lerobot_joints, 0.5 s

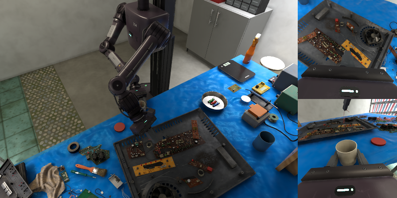R joints 51 -15 -95 75 1 -25 -124, 352 424 766, 30 91 -30, 95 -31 0, 53. L joints -45 140 0 67 -71 17 26, 442 691 871, -22 60 -77, 94 35 0, 0. Torso joints 540. Camera 694 1017 1569, -38 -57 -73, -83 56 0
{"right_j1.pos": 51.2, "right_j2.pos": -15.4, "right_j3.pos": -94.8, "right_j4.pos": 75.2, "right_j5.pos": 1.5, "right_j6.pos": -25.3, "right_j7.pos": -124.4, "right_grip.pos": 48, "left_j1.pos": -44.9, "left_j2.pos": 140.0, "left_j3.pos": -0.4, "left_j4.pos": 67.3, "left_j5.pos": -71.3, "left_j6.pos": 16.6, "left_j7.pos": 26.2, "left_grip.pos": 0, "t1.pos": 540.1}

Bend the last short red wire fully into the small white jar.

{"right_j1.pos": 51.2, "right_j2.pos": -15.4, "right_j3.pos": -94.7, "right_j4.pos": 75.2, "right_j5.pos": 1.5, "right_j6.pos": -25.2, "right_j7.pos": -124.4, "right_grip.pos": 40, "left_j1.pos": -44.9, "left_j2.pos": 140.0, "left_j3.pos": -0.4, "left_j4.pos": 67.3, "left_j5.pos": -71.3, "left_j6.pos": 16.6, "left_j7.pos": 26.2, "left_grip.pos": 2, "t1.pos": 540.1}
